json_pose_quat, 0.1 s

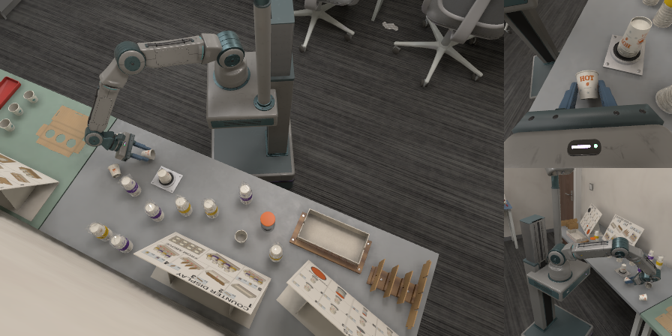R 440 322 35, -75 9 -66, 11 99 0, 39. Base. Camera -50 1038 1443, 2 -41 -91, -100 3 -4
{"arm": {"position": [0.440, 0.322, 0.035], "rotation": [0.412, -0.049, -0.910, -0.025], "gripper": 0.039}, "base": [0.000, 0.000, 0.000]}

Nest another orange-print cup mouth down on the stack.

{"arm": {"position": [0.438, 0.324, 0.065], "rotation": [0.400, -0.024, -0.915, -0.054]}}
